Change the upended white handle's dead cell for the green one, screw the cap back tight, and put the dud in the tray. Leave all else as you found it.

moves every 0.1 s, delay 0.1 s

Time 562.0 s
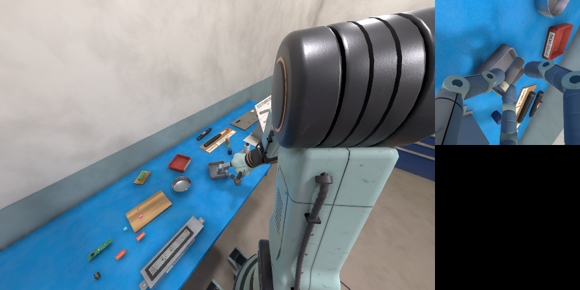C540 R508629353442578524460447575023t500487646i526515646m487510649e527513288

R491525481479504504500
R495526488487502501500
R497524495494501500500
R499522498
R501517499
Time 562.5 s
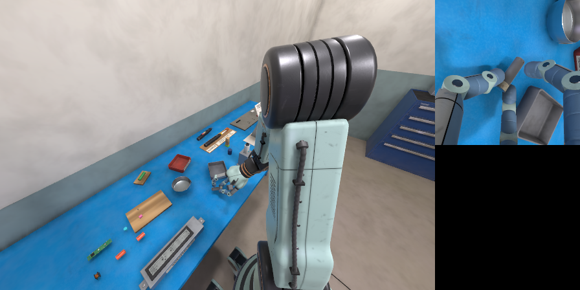C540 R504641345439579505468469589023t500487646i526515646m487510649e528517301

R501512500
R500506500
hold
hold
hold
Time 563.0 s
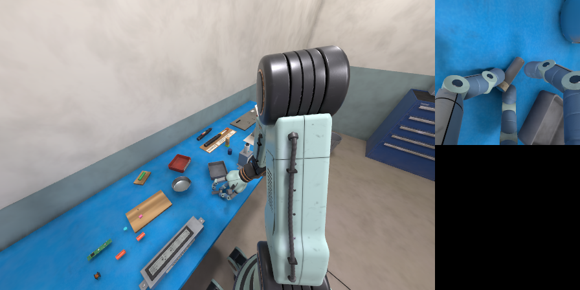C540 R504647345439579505467469589023t500487646i526515646m487510649e529519307

Rt500499500m502497499
R500499501t500501500m501500500
R500498500t500498500i502501500m498501500
Rt500497500i504502500m496502500
Rt500488499i506504500m488505498
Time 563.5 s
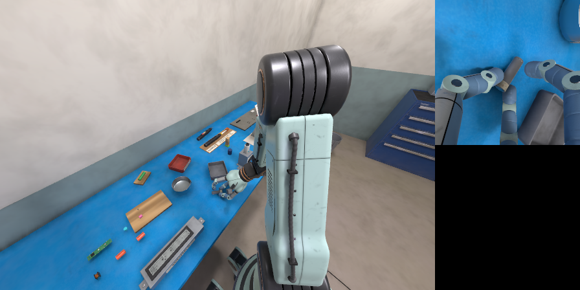C540 R504646345439579505467469589028t500485647i528516646m486511649e529519306

Rt500489500i503502500m490504498
Rt500493500i499499500m494502498
Ri495497500m499499499
Ri493496500
Ri493496500
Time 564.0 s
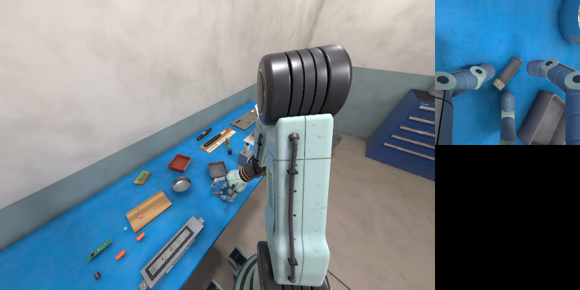C540 R504646345439579505467469589040t500475647i528516646m477514647e529519306

hold
hold
R500483501t500493500i504502500m495503500
R497467502500501501500
R482465509502506502500
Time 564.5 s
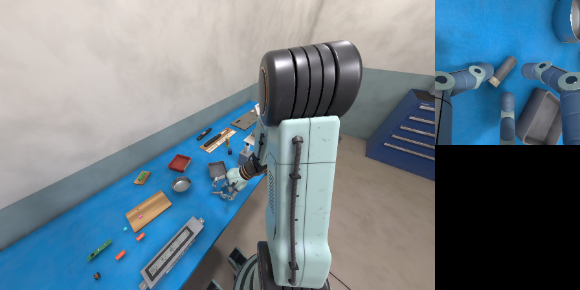C540 R504639346438579506468469590043t500470647i525515646m474515647e528516299

R465470519504513504500
R454477525504519506500
R449484525502523507500
R447489523498527509500
R446492520493531510500
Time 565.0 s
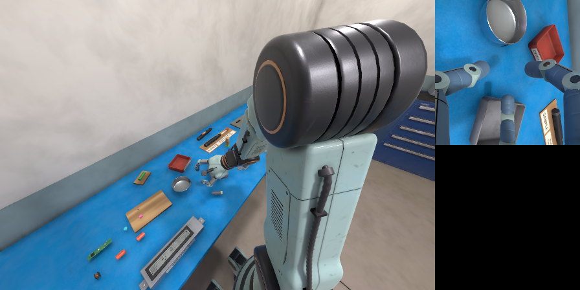C540 R479627359437571531506465593047t500468647i527515646m473516647e524513287

R446494518488534511500
R445495516484538511500
R446495519480540511500
R445494522478542511500
R449494522480540509500
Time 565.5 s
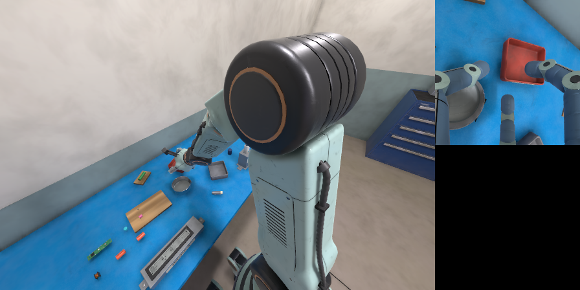C540 R453624369450572548566496575047t500468647i527515646m472516647e518515289

R453495520481537507500
R458496515481534504500
R461498509481530503500
R462500501481527502500
R462502494480525501500
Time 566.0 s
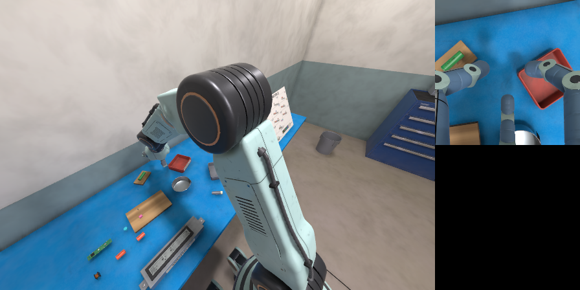C540 R429622376474586544597522515047t500468647i527515646m472516647e503523298

R462503487480522500500
R462504481480519499500
R466508479481515499500
R472513481484512499500
R482519489490507499500
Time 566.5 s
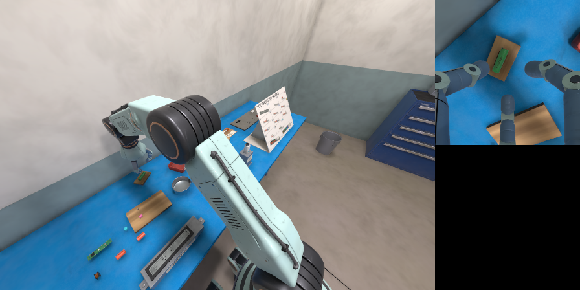C540 R410625367487598516594517471047t500468647i527515646m472516647e486537307

R491522497
R497515500499500500500
hold
hold
hold
R502502504498501498500t500505500i496498500m504497500
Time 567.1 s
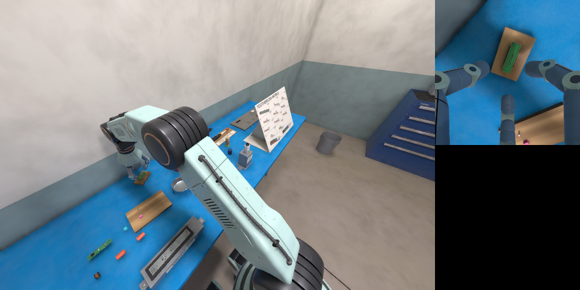C540 R406632365488599510593514466047t500468647i527515646m472516647e480544310

R503505507495502496500
R503515508494502496500t500505500m504497500
R503523508495501496500t500502499i497499499m503498499
R502522505t500506498i493496498m508496497
R500518502499500499500t500502499i498499499m503499499
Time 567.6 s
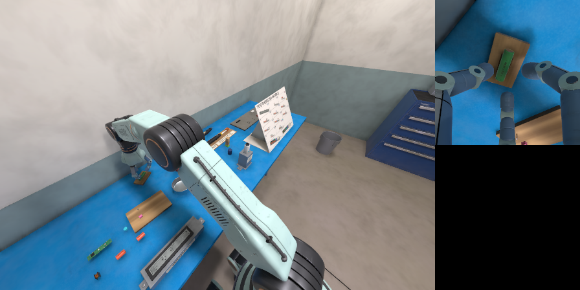C540 R408638368494600503593506463037t500473646i523514646m477513647e477552315

R500513500t500505499i494497498m506497498
R500510500t500498502i503501502m497502502
R501507499
R500504499t500497501
R500502500m497502501
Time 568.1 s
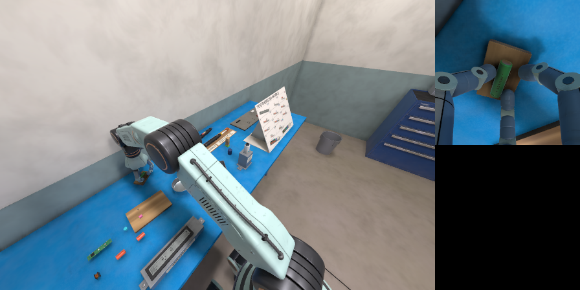C540 R408645368495600502593505463031t500475647i520511646m480512646e475555316

Ri503502501
Rm496502501
Ri504503501m496502501
Rt500505500i498499501m502499501
hold
Rt500505500m503498501
Rt500499500i496498500m504498500
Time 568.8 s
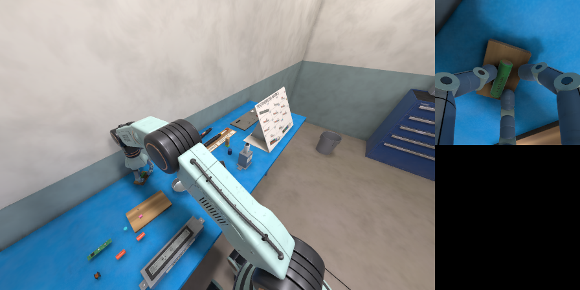C540 R408645368495600502593505463029t500478647i519511646m481511647e475555316

Rt500499500i496498500m504497500
R500503500i496498500m504497500
Ri496498500m504498500
Ri496498500m504498500
Ri496498500m504498500
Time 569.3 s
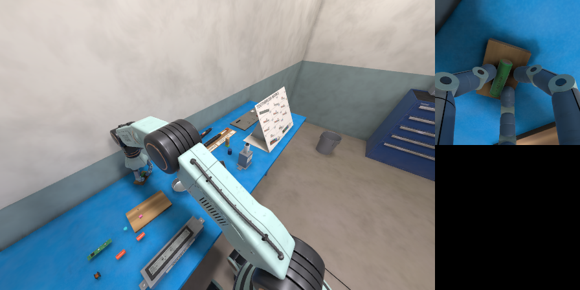C540 R408645368495600502593505463022t500477647i514508646m485509647e475555316

Ri496498500m504497500
Ri496498500m504497500
Ri496498500m504497500
Ri496498500m504497500
Ri496498501m504496500
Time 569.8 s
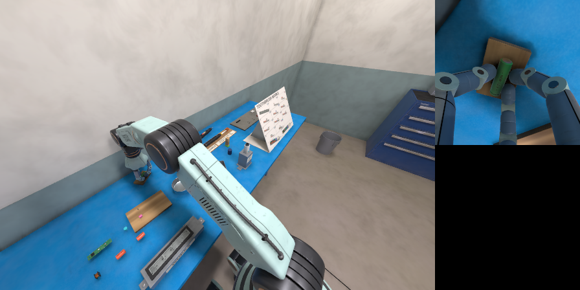C540 R408645368495600502593505463015t500477647i508505646m489508647e475555316

Ri496498500m504496499
Ri496498500m505496500
Rm505496499
Ri499499499m505496499
Rt500504499i496497498m504497498
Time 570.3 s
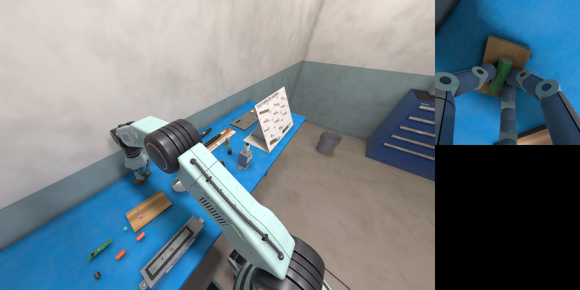C540 R408645368495600502593505463011t500476647i505503647m492506648e475555316

Rt500508497i491495495m508494495
Rt500512495i486492491m512491492
Rt500513495i485491490m514491491
Rt500512495m514491491
R499499501
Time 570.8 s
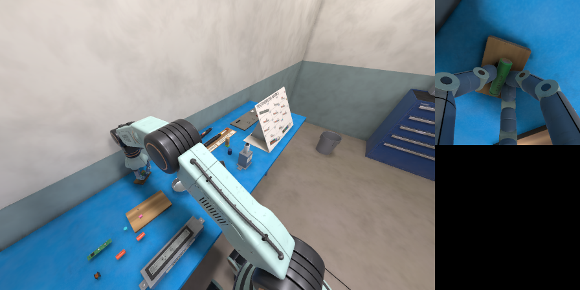C540 R408645368495600502593505463008t500478646i504503647m493506647e475555316

R500495500
R501488499
R503483497
R505481495
R507482494
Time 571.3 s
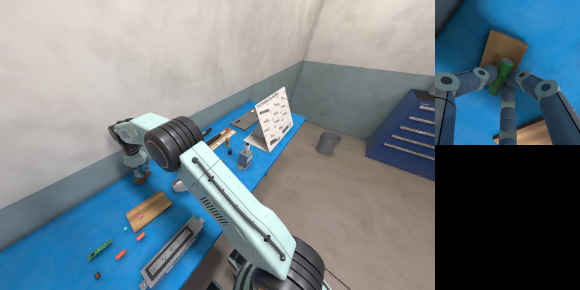C540 R409640367495600502593505463007t500478646i504503647m493505647e476553315

R505490496
hold
hold
R514496510501504507500
R529491519502508514500
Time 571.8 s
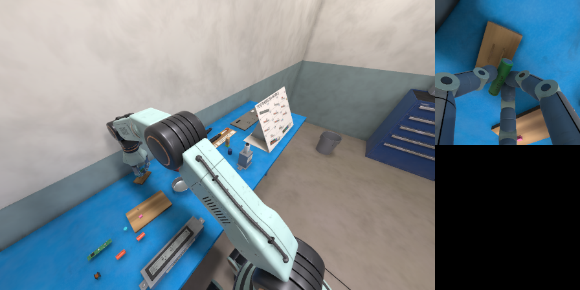C540 R411636366494600502592506462007t500478646i504503647m493505647e479548313

R539486522504510516500
R543485520506511516500
R547484516508512514500
R551482514510513512500
R554482509512513510500
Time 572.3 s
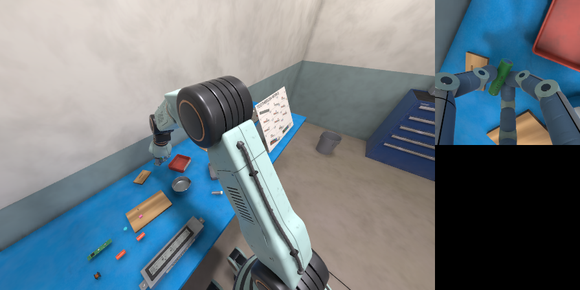C540 R436627378466592520575539446007t500478646i504503647m493505647e503526306

R558483506515513509500
R559483503517513505500
R556485502518512502500
R542489502515509500500
R526495503510505498500
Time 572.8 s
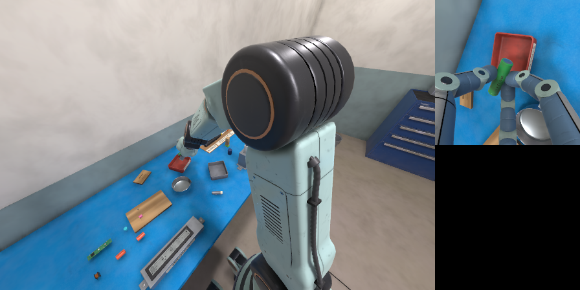C540 R463618381464578551558562447007t500478646i504503647m493505647e517515291

R516498504507503498500
R514498504506502498500
R516498503506503497500
R517497504507504497500
R516497504507504497500
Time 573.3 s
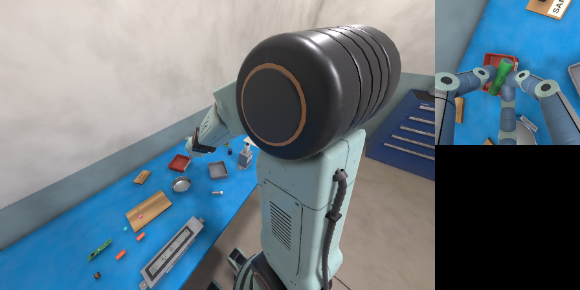C540 R473616383470571564557567452007t500478646i504503647m493505647e521513286

R524494508511505494500
R539490515517508489500
R549487519520511484500
R552487518519512480500
R552487515517513478500
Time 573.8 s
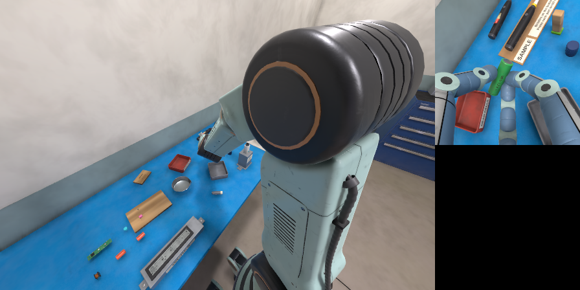C540 R495609391497551586566565463007t500478646i504503647m493505647e522513284

R553487512515514476500
R552487507512516474500
R551487502510517473500
R547489497507517473500
R544490494505517473500
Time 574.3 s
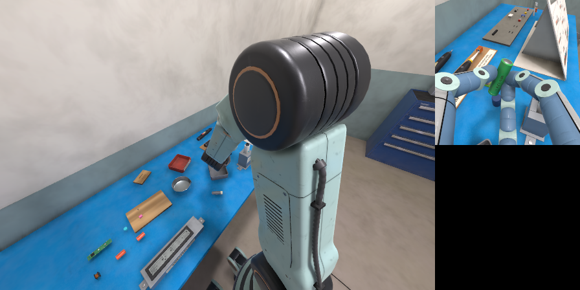C540 R525601393541524588580538453007t500478646i504503647m493505647e518515292

R538494491504517474500
R531500489503516476500
R521508492501512482500
R510517496500506491500
R503516499
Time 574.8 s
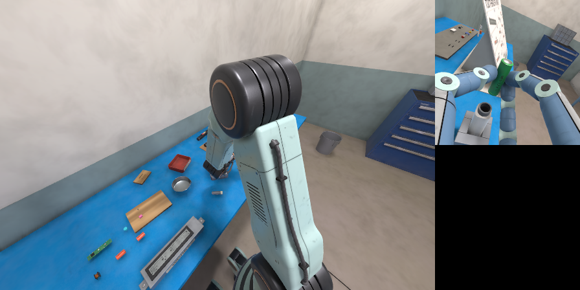C540 R540601389564502577576512436007t500478646i504503647m493505647e513521304

R500508500501501500500
hold
hold
hold
R498503501
R497506502
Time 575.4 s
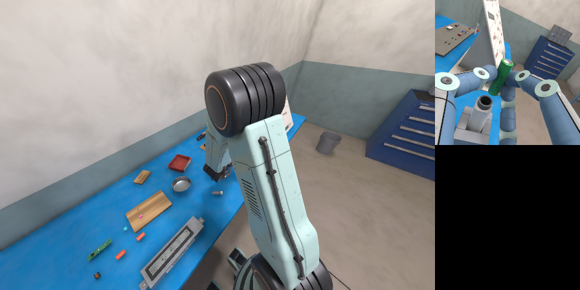C540 R540605389565501576575512435007t500478646i504503647m493505647e510524309

R498507501
R499506501
R499505500
R499504500
R500503500
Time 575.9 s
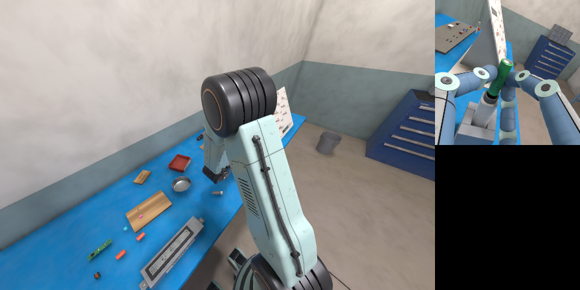C540 R539608389565501576575512435007t500478646i504503647m493505647e508527312

R500503500
R500504500
R500503500
hold
R501501500
